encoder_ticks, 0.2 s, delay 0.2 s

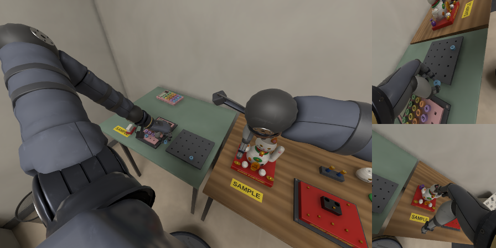R joints 107 5 -90 110 -109 95 -76, 433 85 270, 0 0 -100, 100 0 0, 96, tips 15 -12 123, 21 106 124, 4 106 125, -13 107 122, -28 104 102. L joints -14 117 -40 117 37 12 45, 363 429 60, 3 -1 -100, -83 55 -3, 5, tips 15 -31 124, 16 -59 125, 6 -44 67, -9 -40 59, -21 -40 54. Torso joints 685. Base. Camera 111 55 601, 53 49 -69, 67 -74 0
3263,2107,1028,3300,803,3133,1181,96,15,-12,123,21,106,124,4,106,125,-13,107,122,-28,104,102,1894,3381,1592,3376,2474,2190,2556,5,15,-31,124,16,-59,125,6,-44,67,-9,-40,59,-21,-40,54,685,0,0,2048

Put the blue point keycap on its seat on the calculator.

3262,2108,1027,3301,801,3132,1183,96,15,-12,123,21,106,124,4,106,125,-13,107,122,-28,104,102,1868,3409,1504,3248,2474,2369,2542,0,17,-44,119,18,-45,120,6,-44,64,-10,-41,57,-21,-41,51,686,0,0,2048
